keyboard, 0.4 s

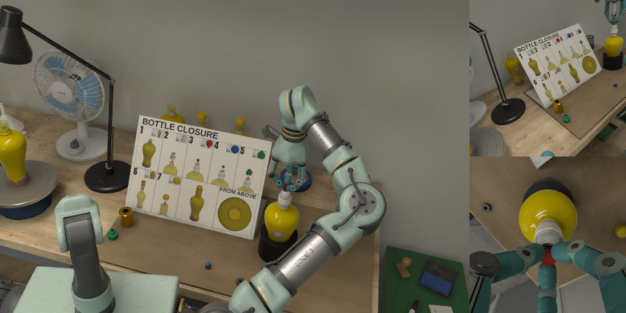R 176 748 908, 1 100 0, 98 -1 21, 9, tips 0 -12 146, 11 6 146, -12 6 146. L -544 661 771, 78 8 62, 60 -32 -73, 142, tips 0 82 147, 71 -41 147, -71 -41 147. Base. Camera 1016, 3 59 81, 100 -6 0

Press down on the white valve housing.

R> f1 w1 z7 thumb 0 -10 2 index 14 7 5 middle -14 7 5
